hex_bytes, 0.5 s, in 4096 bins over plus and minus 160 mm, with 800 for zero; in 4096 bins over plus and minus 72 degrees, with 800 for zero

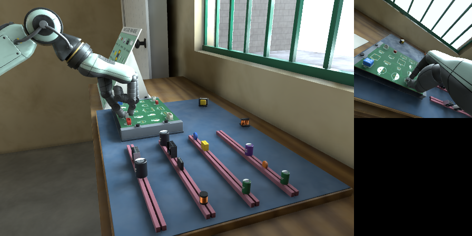R -139 220 652, 11 99 10, 97 -13 20, 0, tips 20 44 149, 22 68 150, 8 53 78, -13 51 69. Base. Camera 291, -1 35 94, 100 2 0

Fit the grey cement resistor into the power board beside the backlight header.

7F27F581A82184380BFFF800800800800800800800800800800800800800800800
